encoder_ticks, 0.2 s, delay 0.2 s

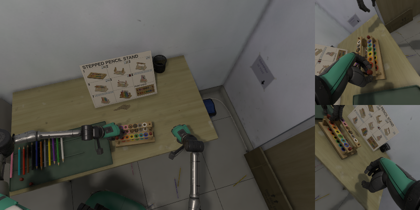R joints 48 36 -35 77 65 -66 -37, 607 -219 899, 10 -7 -99, 62 78 1, 24, tips 15 27 124, 21 66 125, 4 66 126, -13 67 122, -28 69 110. L joints 80 48 -103 101 57 -35 28, 500 100 837, 0 0 -100, -76 65 0, 20, tips 15 -29 124, 24 -64 125, 6 -64 125, -10 -41 60, -22 -40 54. Torso joints 294. Base. Camera 271 -228 1937, 41 16 -90, 37 -93 1
2591,2460,1655,2926,2788,1299,1626,24,15,27,124,21,66,125,4,66,126,-13,67,122,-28,69,110,2958,2595,880,3201,2701,1651,2366,20,15,-29,124,24,-64,125,6,-64,125,-10,-41,60,-22,-40,54,294,0,0,2048

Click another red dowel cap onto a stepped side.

2591,2459,1654,2924,2788,1299,1625,24,16,27,124,21,66,125,4,66,126,-12,66,122,-28,69,110,2975,2572,893,3183,2735,1631,2349,20,15,-29,124,24,-64,125,6,-64,125,-10,-41,65,-21,-40,57,294,0,0,2048
